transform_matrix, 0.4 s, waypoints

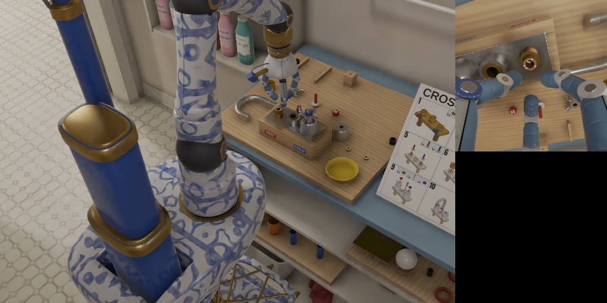R 407 38 881, 2 0 -100, 73 69 1, 25, tips 0 -21 146, 18 11 147, -18 10 146. Base. Camera -485 -652 1799, 49 52 -70, 65 -76 -10
matrix: -0.688 0.725 0.019 0.407 0.725 0.688 -0.003 0.038 -0.016 0.012 -1.000 0.881; gripper: 0.025; thumb: 0.000 -0.021 0.146; index: 0.018 0.011 0.147; middle: -0.018 0.010 0.146
base: 0.000 0.000 0.000

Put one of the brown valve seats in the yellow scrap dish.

matrix: -0.696 0.718 0.008 0.391 0.718 0.696 0.001 0.040 -0.004 0.007 -1.000 0.853; gripper: 0.026; thumb: 0.000 -0.020 0.146
base: 0.000 0.000 -0.001
